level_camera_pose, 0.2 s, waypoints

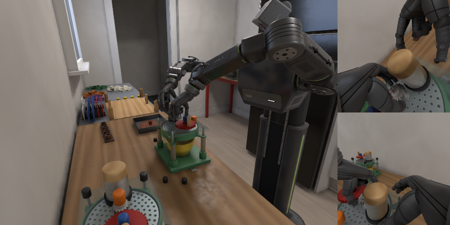R -3 265 831, 27 78 -56, -85 -8 -52, 72, tips 13 -3 105, 20 81 106, 5 82 105, -8 34 55, -18 33 50. L 31 295 747, 0 100 0, 98 0 20, 40, tips 13 -13 105, 20 -66 106, 5 -66 105, -9 -34 53, -19 -34 47. Base. Camera 480, -2 34 94, 100 5 0
R499566458527578444415492448072t500500500i500500500m500500500r500500500l500500500 L508574437500600500598500520040t500500500i500500500m500500500r500500500l500500500 B500500500

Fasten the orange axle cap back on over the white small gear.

L508563437499600500599501517041r500500501l500500501
